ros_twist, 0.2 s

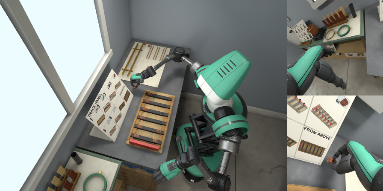R 603 -313 901, 14 7 -99, 81 -58 7, 2, tips 15 34 124, 16 58 125, 7 45 63, -11 43 56, -22 42 51. L 515 386 1026, 1 -1 -100, -99 -17 -1, 96, tips 15 12 123, 21 -106 124, 4 -106 125, -13 -107 122, -28 -104 102. Base. Camera 662 646 2046, -8 -60 -80, -99 14 0

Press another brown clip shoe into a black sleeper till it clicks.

right_twist: {linear: {x: -0.096, y: 0.194, z: 0.001}, angular: {x: -0.06, y: -0.03, z: 1.16}}
right_gripper: {position: 0.000}
right_thumb: {thumb_x: 0.000, thumb_y: 0.000, thumb_z: 0.000}
right_index: {index_x: 0.000, index_y: 0.000, index_z: 0.000}
right_middle: {middle_x: 0.000, middle_y: 0.000, middle_z: 0.000}
right_ring: {ring_x: 0.000, ring_y: 0.000, ring_z: 0.000}
right_little: {little_x: 0.000, little_y: 0.000, little_z: 0.000}
left_twist: {linear: {x: 0.000, y: 0.000, z: 0.000}, angular: {x: 0.00, y: 0.00, z: 0.00}}
left_gripper: {position: 0.096}
left_thumb: {thumb_x: 0.000, thumb_y: 0.000, thumb_z: 0.000}
left_index: {index_x: 0.000, index_y: 0.000, index_z: 0.000}
left_middle: {middle_x: 0.000, middle_y: 0.000, middle_z: 0.000}
left_ring: {ring_x: 0.000, ring_y: 0.000, ring_z: 0.000}
left_little: {little_x: 0.000, little_y: 0.000, little_z: 0.000}
cmd_vel: {linear: {x: 0.000, y: 0.000}, angular: {z: 0.00}}
